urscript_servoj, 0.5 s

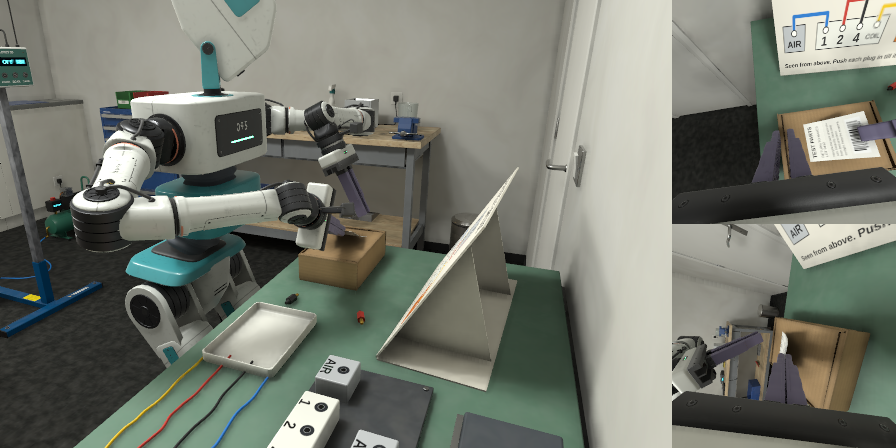R joints 69 59 -77 109 -52 48 29, 430 -57 110, 0 87 -50, 0 -50 -87, 0. L joints 88 30 -80 125 -114 100 90, 440 83 118, 46 0 -89, -1 -100 0, 13. Torso joints 334. Base. Camera 795 -984 479, -35 87 -33, 93 37 0
servoj([1.2078, 1.0218, -1.3437, 1.9023, -0.9160, 0.8379, 0.5116]) # right
rq_move(255) # right
servoj([1.5341, 0.5263, -1.3931, 2.1854, -1.9873, 1.7445, 1.5746]) # left
rq_move(229) # left
set_torso([0.334])
set_base([0.000, 0.000, 0.0000])

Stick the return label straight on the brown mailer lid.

servoj([1.1660, 1.0203, -1.3561, 1.8828, -0.9163, 0.8210, 0.4573]) # right
servoj([1.5534, 0.3246, -1.5431, 2.1125, -2.0877, 1.7026, 1.7400]) # left
set_base([0.000, 0.000, 0.0001])
